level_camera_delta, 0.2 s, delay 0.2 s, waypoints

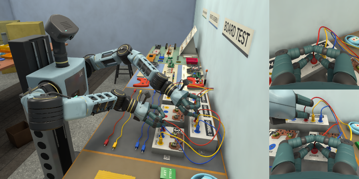R 119 459 665, 91 39 -15, -15 -2 -99, 0, tips 19 -4 109, 19 8 109, -19 10 130, -19 -7 130. L 264 429 682, 71 39 -59, -64 -1 -77, 0, tips 19 4 109, 19 -8 109, -19 -9 130, -19 8 130. Base. Camera 539, -1 43 90, 100 1 0

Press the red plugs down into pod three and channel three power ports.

R500502499502500501500t500501498i500497498m500485493r500513494 L500502500501500501501t500499499i500503499m500514493r500486494 B500501500
